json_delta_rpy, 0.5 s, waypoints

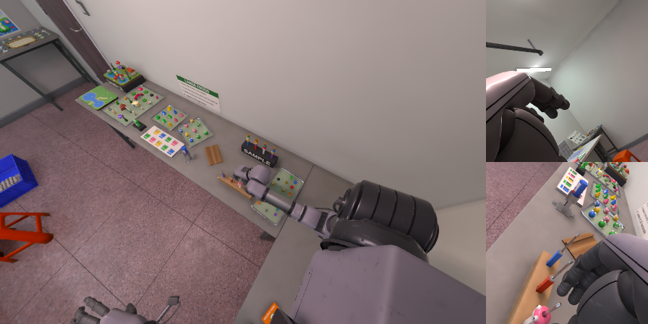R 404 -348 155, 0 0 -100, 99 -13 0, 29, tips 15 25 125, 22 69 125, 5 69 126, -11 40 66, -27 38 59. L 443 258 384, 75 26 -61, -59 -16 -79, 96, tips 15 12 123, 26 -105 124, 5 -106 125, -16 -106 122, -40 -102 103. Base. Camera 197 -55 983, 28 -42 -87, -83 -55 0

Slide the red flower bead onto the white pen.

{"right": {"position": {"x": -77.5, "y": -57.0, "z": 14.6}, "rotation": {"roll": 0.0, "pitch": 0.1, "yaw": 14.6}, "thumb": {"thumb_x": 0.1, "thumb_y": 0.6, "thumb_z": 0.0}, "index": {"index_x": -0.5, "index_y": -0.4, "index_z": 0.0}, "middle": {"middle_x": 0.0, "middle_y": 0.1, "middle_z": 0.0}, "ring": {"ring_x": -0.1, "ring_y": 0.0, "ring_z": -0.1}, "little": {"little_x": 0.0, "little_y": 0.0, "little_z": -0.4}}, "left": {"position": {"x": -0.1, "y": -0.4, "z": 0.1}}, "base": {"forward": 0.1, "left": 0.0, "turn_left": 0.0}}
